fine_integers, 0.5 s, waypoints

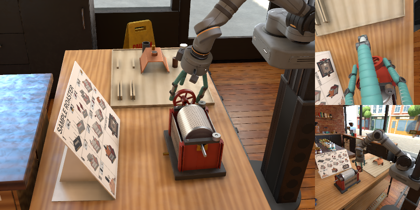R 498 216 131, 17 -26 -95, -86 -51 -2, 101. Base. Camera 741 1432 877, -10 -83 -54, -99 11 2
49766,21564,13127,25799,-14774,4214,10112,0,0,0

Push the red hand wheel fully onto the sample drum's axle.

49387,22106,13081,25417,-15545,4165,9260,1,19,1
